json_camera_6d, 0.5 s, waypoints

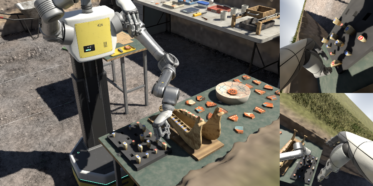R -36 -305 1376, 4 85 52, 48 44 -76, 104, tips 9 -10 133, 25 112 135, 7 113 135, -11 113 131. L 125 235 1506, 28 94 17, 82 -33 46, 15, tips 15 -29 134, 16 -73 136, 7 -47 80, -11 -44 71. Base. Camera 1055, -5 -85 -52
{"right": {"position": [-0.036, -0.305, 1.376], "rotation": [0.876, -0.283, 0.391, 0.481, 0.438, -0.760], "gripper": 0.104, "thumb": [0.009, -0.010, 0.133], "index": [0.025, 0.112, 0.135], "middle": [0.007, 0.113, 0.135], "ring": [-0.011, 0.113, 0.131]}, "left": {"position": [0.125, 0.235, 1.506], "rotation": [-0.491, -0.012, 0.871, 0.825, -0.328, 0.460], "gripper": 0.015, "thumb": [0.015, -0.029, 0.134], "index": [0.016, -0.073, 0.136], "middle": [0.007, -0.047, 0.080], "ring": [-0.011, -0.044, 0.071]}, "base": [0.000, 0.000, 0.000]}

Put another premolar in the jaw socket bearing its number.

{"right": {"position": [-0.036, -0.305, 1.377], "rotation": [0.875, -0.283, 0.392, 0.481, 0.438, -0.759], "gripper": 0.104, "thumb": [0.009, -0.010, 0.133], "index": [0.025, 0.112, 0.135], "middle": [0.007, 0.113, 0.135], "ring": [-0.011, 0.113, 0.131]}, "left": {"position": [0.125, 0.264, 1.521], "rotation": [-0.491, -0.006, 0.871, 0.824, -0.327, 0.463], "gripper": 0.015, "thumb": [0.015, -0.029, 0.134], "index": [0.016, -0.073, 0.136], "middle": [0.007, -0.047, 0.080], "ring": [-0.011, -0.044, 0.071]}, "base": [0.000, 0.000, 0.000]}
